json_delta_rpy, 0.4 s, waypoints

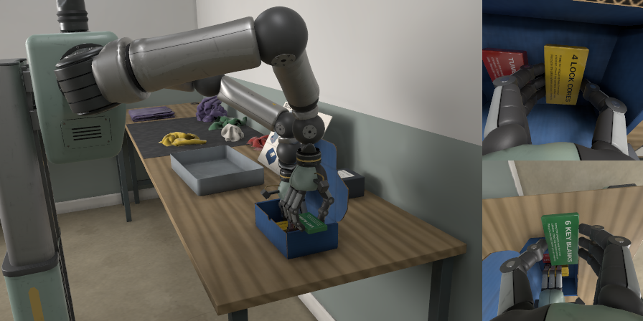R 544 -189 954, 0 0 -100, -100 0 0, 47, tips 0 -33 145, 23 32 146, 0 32 146, -23 32 146. L 592 24 841, 0 1 -100, 1 100 1, 51, tips 0 36 145, 23 -33 146, 0 -33 146, -23 -33 146. Base. Camera 58 -1114 1425, 31 91 -29, 94 -33 -5

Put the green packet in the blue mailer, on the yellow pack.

{"right": {"position": {"x": 0.3, "y": -0.2, "z": -0.1}, "grip": 0.26, "thumb": {"thumb_x": 0.0, "thumb_y": 13.7, "thumb_z": -3.0}, "index": {"index_x": 0.0, "index_y": -7.0, "index_z": -1.0}, "middle": {"middle_x": 0.0, "middle_y": -7.0, "middle_z": -1.0}, "ring": {"ring_x": 0.0, "ring_y": -7.0, "ring_z": -1.0}}, "left": {"position": {"x": -0.4, "y": 0.5, "z": -1.9}, "rotation": {"roll": 0.2, "pitch": 0.1, "yaw": 0.1}, "grip": 0.44, "thumb": {"thumb_x": 0.0, "thumb_y": 2.7, "thumb_z": 0.2}, "index": {"index_x": 0.0, "index_y": -2.6, "index_z": 0.0}, "middle": {"middle_x": 0.0, "middle_y": -2.8, "middle_z": -0.1}, "ring": {"ring_x": 0.0, "ring_y": -2.6, "ring_z": 0.0}}, "base": {"forward": 0.0, "left": 0.1, "turn_left": 0.0}}
